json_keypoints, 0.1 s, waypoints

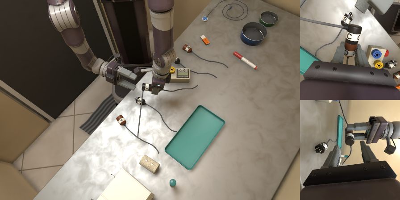R 450 88 118, 44 89 -10, -22 21 95, 58. L 477 184 107, 3 -20 -98, -99 11 -5, 31. Camera 932 230 975, -42 -7 -91, 0 100 -8
{"right": {"points": [396.7, -19.5, 129.8, 458.0, 79.4, 81.1, 441.1, 95.7, 155.5]}, "left": {"points": [473.6, 208.2, 224.3, 451.9, 187.1, 105.4, 502.6, 181.7, 108.1]}}

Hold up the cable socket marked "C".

{"right": {"points": [397.0, -19.1, 130.4, 457.7, 79.9, 81.2, 441.6, 96.2, 155.7]}, "left": {"points": [473.1, 209.2, 224.4, 466.4, 187.1, 106.2, 486.2, 184.9, 107.2]}}
